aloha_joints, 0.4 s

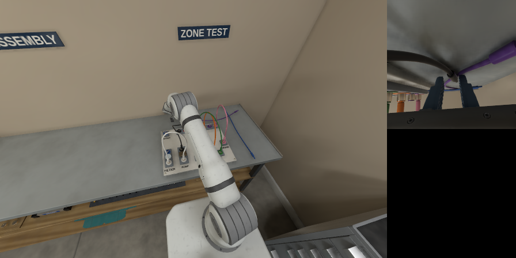R joints -12 61 70 -54 74 -49, 717 -39 21, 0 -80 -60, 100 -1 0, 24. Torso joints 462. Base. Head -13 46. Camera 2 132 675, 68 -16 -72, -22 -97 0
[-0.208, 1.069, 1.223, -0.947, 1.296, -0.863, 0.22, 0.462, 0.000, 0.000, 0.000, -0.225, 0.802]

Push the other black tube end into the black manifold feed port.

[-0.210, 1.082, 1.228, -0.950, 1.288, -0.848, 0.22, 0.462, 0.000, 0.000, 0.000, -0.225, 0.802]
